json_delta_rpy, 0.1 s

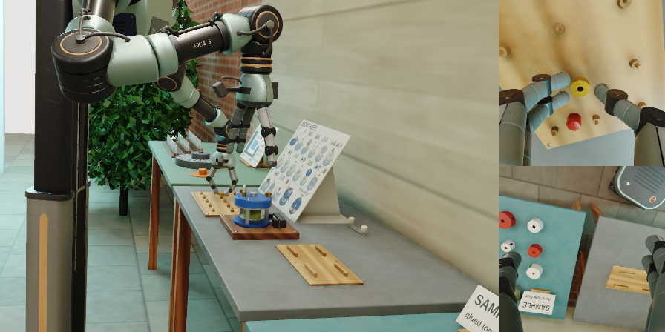R 384 -370 349, 3 0 -100, -50 87 -1, 126, tips 0 -75 146, 12 74 147, -12 74 147. L 260 655 40, 0 0 -100, -99 12 0, 25, tips 0 22 145, 12 -20 147, -12 -21 147. Base. Camera 407 -1477 519, -2 98 -18, 100 4 7

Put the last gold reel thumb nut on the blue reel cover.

{}
